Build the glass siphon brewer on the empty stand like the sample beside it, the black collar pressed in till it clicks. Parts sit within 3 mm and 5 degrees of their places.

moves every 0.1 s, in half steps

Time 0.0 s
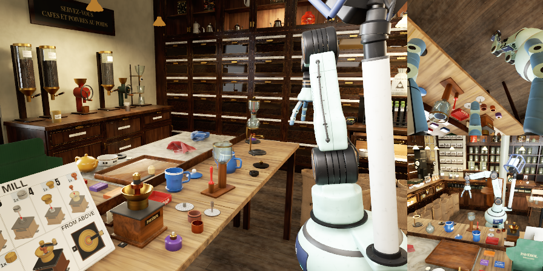C512 R618555572500600499487499401142t500418647i571541647m429541647e594482489

Rt500501500i499500500m501500500
R489506491500490500500t500512500i490494500m510494500
R471514478500476500500
R448524463500460500500t500510499i491495499m509495499
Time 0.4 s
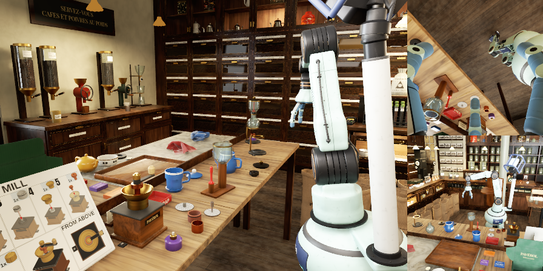C512 R614557569500600499500499400125t500429647i561535647m439535647e593481487

R431532448500444500500t500507499i491495499m509495499
R420538439500434500500t500506500i490495500m510495500
R416538437500432500500t500505500i490494500m510494500
R416538437499430502500t500506500i489494500m511494500
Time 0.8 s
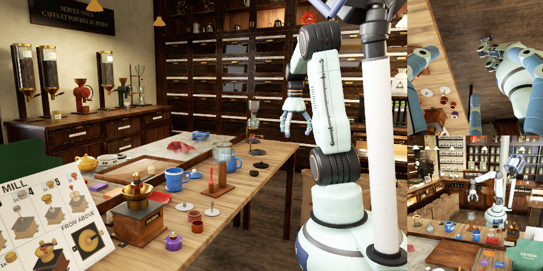C512 R597565556501600499547499412102t500437647i550529647m451529647e588480474

R418538438499432502500t500507500i490494500m510494500
R416540437499432502500t500508500i490494500m510494500
R416540437499432502500t500509500i490494500m510494500
R418538438499432502500t500509500i491495500m509494500
